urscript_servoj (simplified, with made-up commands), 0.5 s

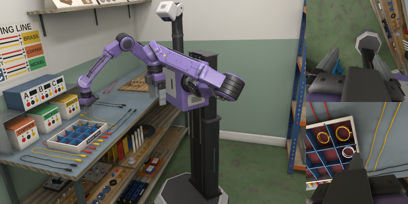R joints 136 -10 -6 90 30 -56 55, 557 -230 82, 1 0 -100, -74 -67 0, 0. L joints 152 77 67 130 0 -141 111, 318 281 301, 0 0 -100, 0 -100 0, 94. Torso joints 712. Base. Camera 735 1261 714, -35 -86 -37, -91 40 -8
right: servoj([2.3768, -0.1720, -0.1088, 1.5623, 0.5235, -0.9704, 0.9524])
right: rq_move(255)
left: servoj([2.6488, 1.3471, 1.1609, 2.2629, -0.0083, -2.4690, 1.9358])
left: rq_move(0)
set_torso([0.712])
set_base([0.000, 0.000, 0.0000])

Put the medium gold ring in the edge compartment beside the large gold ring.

right: servoj([2.5805, 0.0151, -0.2655, 1.8952, 0.4070, -0.8207, 0.6674])
right: rq_move(251)
set_base([0.000, 0.000, -0.0002])
